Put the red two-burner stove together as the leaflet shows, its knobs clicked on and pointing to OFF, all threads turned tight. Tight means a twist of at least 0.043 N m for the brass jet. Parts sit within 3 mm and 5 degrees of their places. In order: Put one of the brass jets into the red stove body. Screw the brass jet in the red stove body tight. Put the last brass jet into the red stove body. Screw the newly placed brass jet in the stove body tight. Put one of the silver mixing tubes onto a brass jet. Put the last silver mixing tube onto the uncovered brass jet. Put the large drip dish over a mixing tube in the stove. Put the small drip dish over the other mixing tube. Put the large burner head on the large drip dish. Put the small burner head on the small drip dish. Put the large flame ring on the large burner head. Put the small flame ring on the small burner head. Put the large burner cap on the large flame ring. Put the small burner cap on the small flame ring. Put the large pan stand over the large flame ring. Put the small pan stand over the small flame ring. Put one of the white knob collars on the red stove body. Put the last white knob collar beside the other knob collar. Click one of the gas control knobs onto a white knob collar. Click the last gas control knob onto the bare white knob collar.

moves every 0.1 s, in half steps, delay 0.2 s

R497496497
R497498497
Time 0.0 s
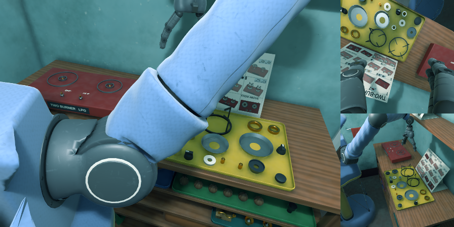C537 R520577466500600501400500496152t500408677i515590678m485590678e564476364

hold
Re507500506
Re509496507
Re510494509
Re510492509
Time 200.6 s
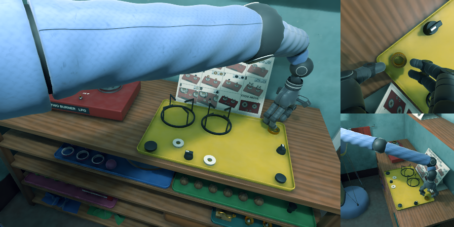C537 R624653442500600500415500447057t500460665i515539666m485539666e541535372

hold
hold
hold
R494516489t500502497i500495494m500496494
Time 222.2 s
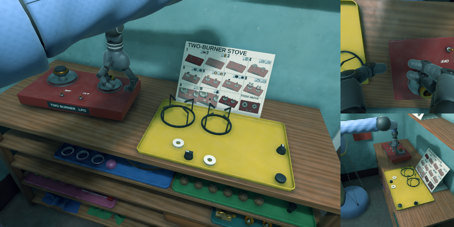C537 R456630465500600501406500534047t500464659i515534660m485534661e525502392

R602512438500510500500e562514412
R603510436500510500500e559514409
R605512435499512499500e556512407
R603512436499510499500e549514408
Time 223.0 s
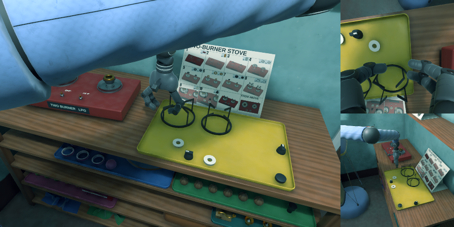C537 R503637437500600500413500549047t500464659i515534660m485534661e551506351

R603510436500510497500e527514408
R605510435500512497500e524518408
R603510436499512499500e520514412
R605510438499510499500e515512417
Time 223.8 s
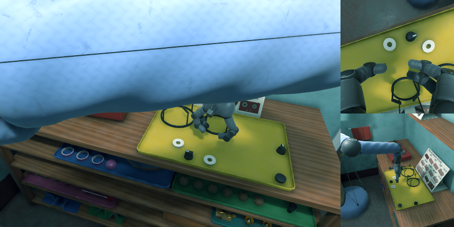C537 R549643410500600501422499563047t500464659i515534660m485534661e562512311

R605514435500510497500e501514445
R602514438500510497500
R602516438500512497500
R596516443501510499500e500528463
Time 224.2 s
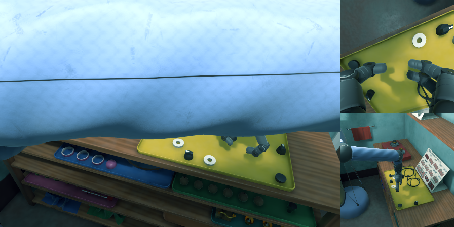C537 R572646396500600500428500569047t500464659i515534660m485534661e563515297

R586516448501508499500
R569514456499508499500
R551508469499506499500
R533504479500504497500
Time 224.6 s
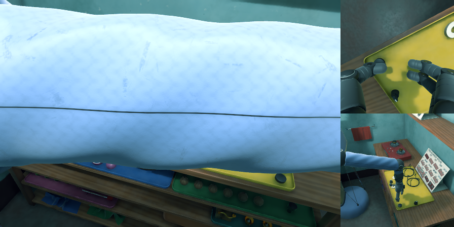C537 R594650383499600501433499574047t500464659i515534660m485534661e563520287

R521502484
R513500490
R507500493
hold
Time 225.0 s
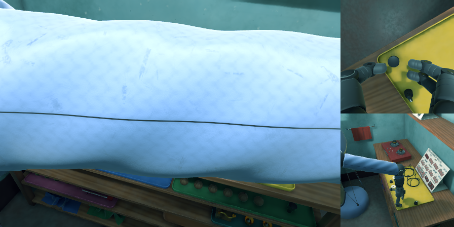C537 R603652377500600500436500577047t500464659i515534660m485534661e563521286

hold
hold
R497496500500502500500
hold
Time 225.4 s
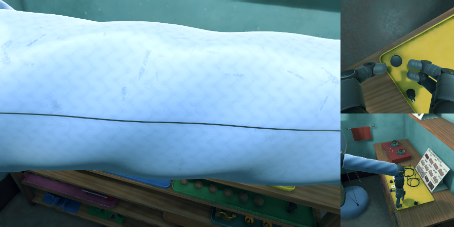C537 R604653377500600500436500577047t500464659i515534660m485534661e562521285

hold
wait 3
R494494497
hold
hold
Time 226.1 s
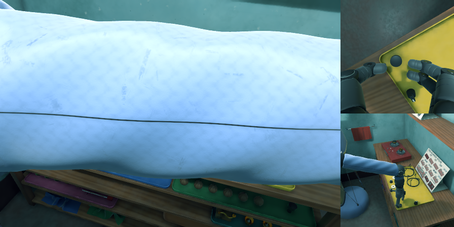C537 R604653377500600500436500577047t500464659i515534660m485534661e563521286

hold
R500514497t500504499i500495500m500496499
R501532493
R501538493t500503500i500495500m500495500e501524516
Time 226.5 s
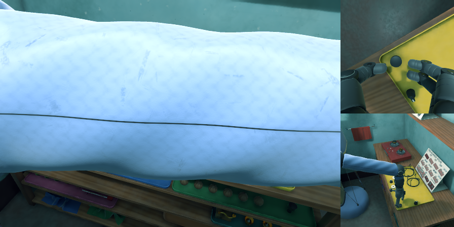C537 R604653377500600500436500577047t500465659i515534660m485534661e562521285

R500532494t500501500i500501500m500499500
R497516497t500503499i500499499m500498499
Rt500503500i500498500m500497500
R496496499t500502500i500498500m500498500
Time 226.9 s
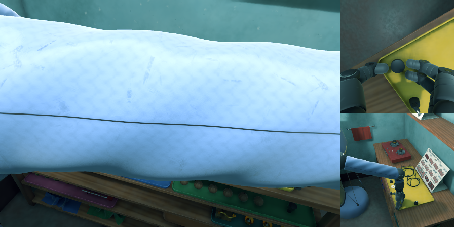C537 R605661376500600500436500577039t500468658i515529660m485530660e563525287

Rt500504499i500496499m500496499
Rt500501500i500499500m500499500
Rt500503499i500497499m500497499
Rt500503501i500496501m500496501
Rt500503501
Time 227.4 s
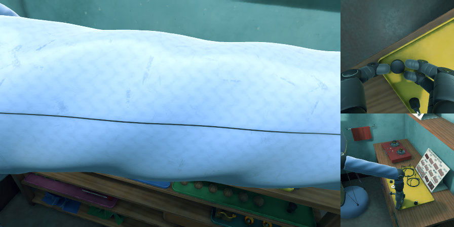C537 R604662376500600500436500577031t500472658i515526659m485526659e563525287

Rt500503501i500496501m500496501
Rt500503501i500495501m500501500
Rt500504500i500500499
Rt500504500i500501500
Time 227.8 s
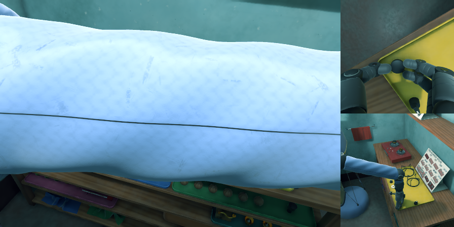C537 R604661376500600500436500577025t500475659i515522660m485524661e563525287

Rt500504500
hold
Rt500504500
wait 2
Rt500503500
hold
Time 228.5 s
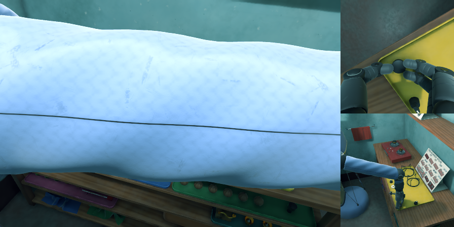C537 R604661376500600500436500577021t500480659i515523660m485525660e563525287

hold
Rt500501500
Rt500501500
Rt500501500
Rt500502500
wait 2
Rt500501501
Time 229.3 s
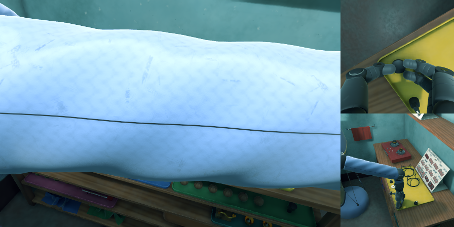C537 R604661376500600500436500577016t500485658i515522660m485525660e563525287

hold
Rt500498500
Rt500499499i500498499m500497499
Rt500502498i500496498m500495498
Rt500505497i500494498m500494498
hold
Rt500502500i500498500
Rt500502500i500498500m500498500
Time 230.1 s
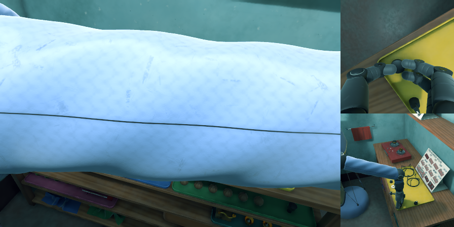C537 R604661376500600500436500577009t500488656i515518658m485521658e563525287

Ri500498500m500497500
Rm500498500
Rt500499500i500500501
Rt500492502i500505501m500504501
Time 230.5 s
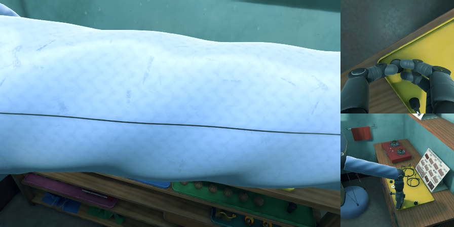C537 R604662376500600500436500577004t500490656i515515658m485518658e563525287

Rt500484503i500510502m500508502
Rt500483503i500511502m500509502
Rt500486502i500508501
Rt500489502
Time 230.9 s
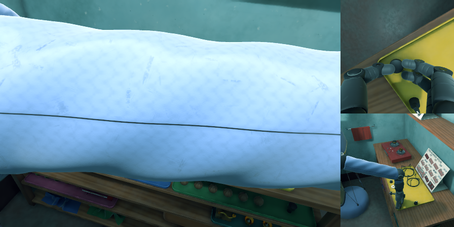C537 R604661376500600500436500577019t500480657i515521659m485522659e563525287

Rt500492502
Rt500495502
Rt500499501
Rt500503500
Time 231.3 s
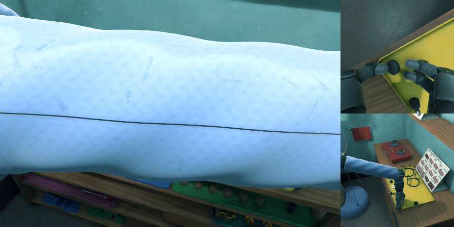C537 R604662376500600500436500577037t500467659i515527660m485527660e563525287

Rt500505499
hold
hold
R499476499500506500500i500499500m500499500
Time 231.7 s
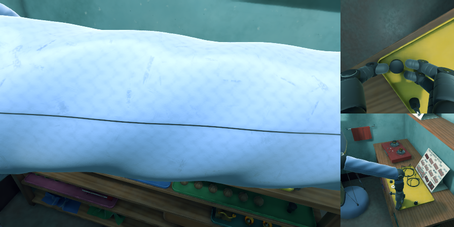C537 R604662376500600500436500577035t500470659i515527660m485527660e563525287

R497458497500510500500t500503498i500498499m500497499
R497456497500510500500t500501500i500499500m500499500
R496468499500506500500t500503499i500497499m500497499
R496478501500504500500t500500501i500500501m500499500
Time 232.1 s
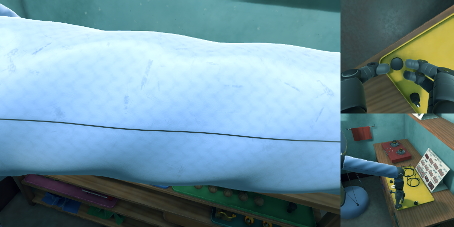C537 R604656375500600500440500580031t500472658i515526659m485525660e562524285

R497486500t500500501m500501501
hold
hold
hold
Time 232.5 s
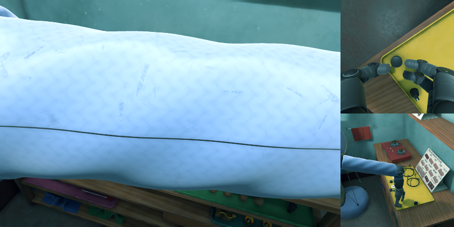C537 R604653376500600501442500582030t500473659i515526660m485525660e562523283

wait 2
R500508497
R503522497499500499500
R503530497
R500530500
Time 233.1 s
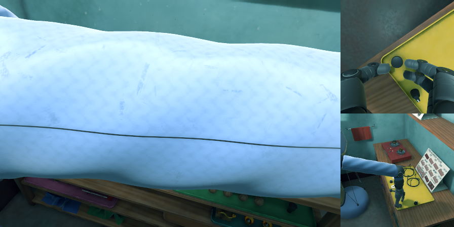C537 R605655375500600500442500582031t500473659i515526660m485525660e562523284

R499526499
R497518497
R496506499
hold
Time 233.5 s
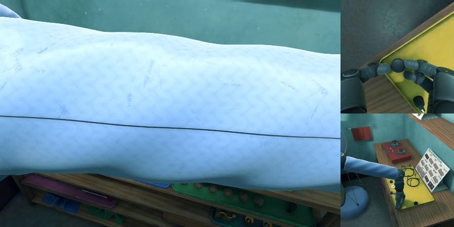C537 R605661375500600499442501582031t500473659i515526660m485525660e563525287

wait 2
Rt500505500i500495500m500495500
hold
Rt500505500i500495500m500495500
Rt500501499i500498499m500498499
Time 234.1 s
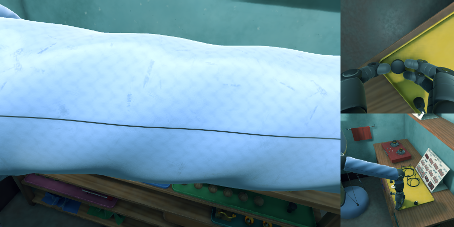C537 R605662375501600500442501582029t500474659i515525660m485525660e563526287

Rt500504497i500496497m500496497
Rt500506495i500494496m500494496
Rt500507496
Rt500508496i500493497m500493497
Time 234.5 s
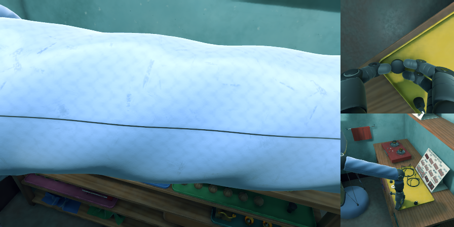C537 R605662375501600500442501582027t500474659i515523660m485523661e563526287

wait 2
R496478501
R490462504e501490501
R472460517500496500500e500484508
R451464533500494500500e503490517
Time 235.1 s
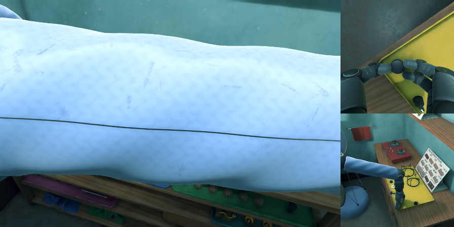C537 R605660375501600500442500582026t500474659i515523660m485523660e563525286

R426468551500490500500e501494527
R408468564499486501500e501494541
R398468571499484501500e501492552
R395470574500484500500e500494557
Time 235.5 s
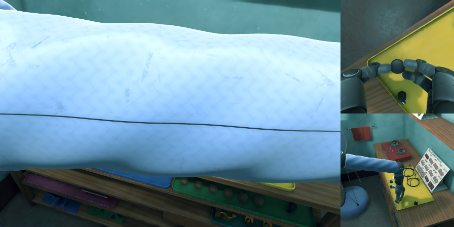C537 R593653384501600500437500578026t500474659i515523660m485523660e563522287

R394470575500486500500e501488561
R394472572499486501500e500490568
R394472572500484503500e497490571
R395474574500484503500e494492576
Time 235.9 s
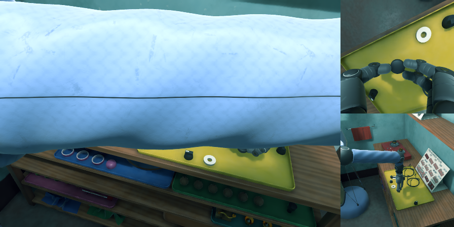C537 R571647400501600500429501570026t500474659i515523660m485523660e563520298

R395474574501484501500e490490583
R393474574500484500500e489488585
R394474572500484500500e485490589
R394474572499484501500e482492592
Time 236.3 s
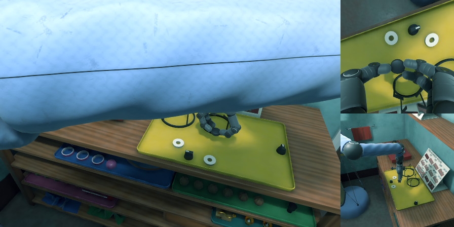C537 R548642417501600500421501561026t500474659i515523660m485523660e562517315

R395476574500484503500e476490595
R395478574501486501500e472490596
R395476574500486500500e468492598
R395474574500484500500e465490595
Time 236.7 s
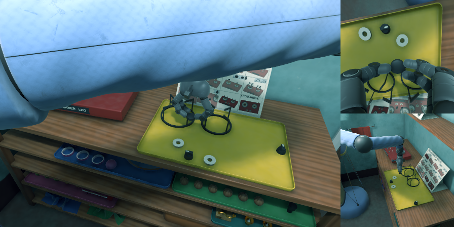C537 R525638433501600500414501551026t500474659i515523660m485523660e558514335

R394478572501484501500e458492596
R394476572501484501500e453486595
R394478572500484500500e439468606
R395480574500484500500e435464602
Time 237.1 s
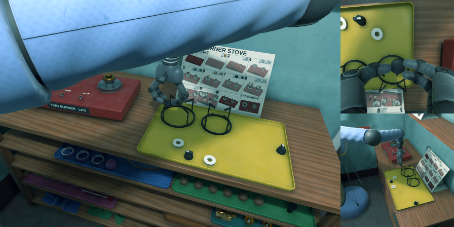C537 R502633450501600500409501541026t500474659i515523660m485523660e549511357

R393480576501484501500e432482599
R395482574501484501500e432494591
R395484574501484501500
R394488572500484500500
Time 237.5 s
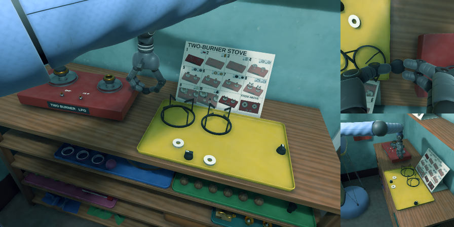C537 R479630467500600500404501530026t500474659i515523660m485523660e535505379

R393488574500486500500e415500588
R397492572503486500500
R405492567503486500500
R417496558501488499500
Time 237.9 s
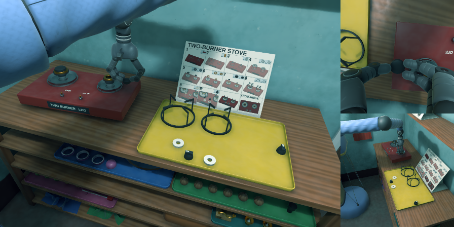C537 R457628483500600499402500519026t500474659i515523660m485523660e518504399

R434498547503490500500
R446500537501492501500e451506535
R462500524501494501500
R472498517
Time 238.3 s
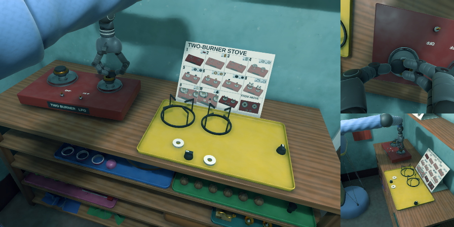C537 R440628495500600500400500510026t500474659i515523660m485523660e502505412

R483498509501498499500
R489498506
R493498501
hold
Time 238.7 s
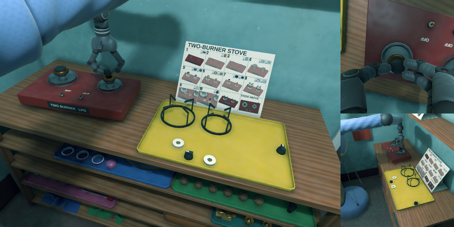C537 R435628499501600500400501507026t500474659i515523660m485523660e496505416

hold
R497496500
hold
hold
hold
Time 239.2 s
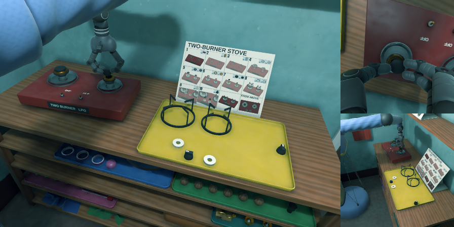C537 R435628499501600500400501507026t500474659i515523660m485523660e495505416

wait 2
R500498497
hold
R499498499
hold
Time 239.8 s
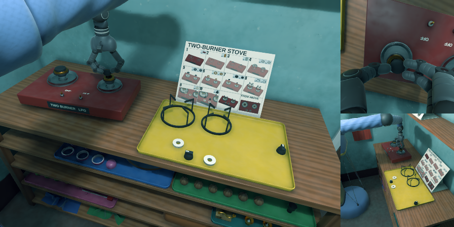C537 R435628499501600500400501507026t500474659i515523660m485523660e495505416

hold
R501508501
R504518501501500501500
R503520500
R500514500
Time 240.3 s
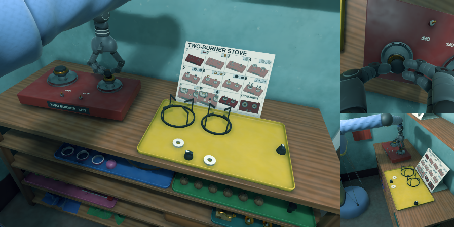C537 R435630499500600500400500507026t500474659i515523660m485523660e495506416

R497506500
hold
R497500497
hold
hold
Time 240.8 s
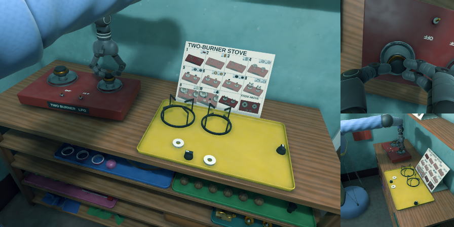C537 R436633500500600501400500507026t500474659i515523660m485523660e496508416

Rt500504499i500496499m500496499
R497498497t500499500i500499500m500499500
Rt500498500i500502500m500502500
R499496499t500497500i500503500m500503500
R499480499t500497500i500504500m500504500
R497462500
R496458499
R496466499t500501500
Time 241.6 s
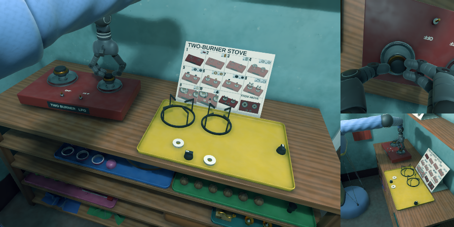C537 R436631499500600501400500507032t500472659i515526660m485526661e496507416

R499480499t500501500
R499492499
hold
hold
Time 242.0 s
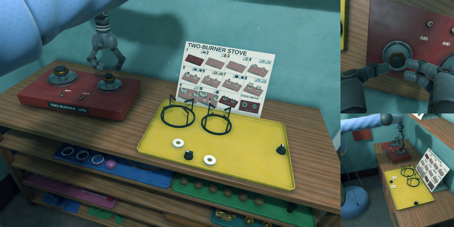C537 R436624499500600501400500507033t500471659i515527660m485527661e497504415

hold
Rt500493507i500507506m500507506
Rt500474518i500527517m500527517
Rt500453519i500549518m500549518
Rt500453510i500552509m500552509
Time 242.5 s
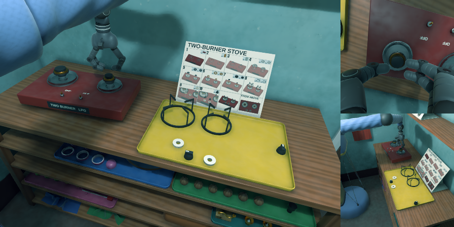C537 R436625499500600501400500507036t500470660i515529662m485529662e497504415

Rt500468501
Rt500482498i500516498m500516498
Rt500490498
hold
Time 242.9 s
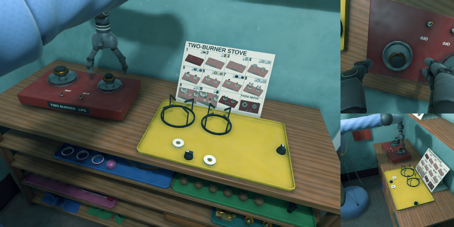C537 R436625499500600501400500507145t500418679i515585679m485585679e497504415

R501496499500496500500t500503499i500496500m500496500e496494501
R523492491499482499500t500512500i500488500m500488500
R549488482496466499500i500489500
R575490473494450500500t500510499i500490499m500490499
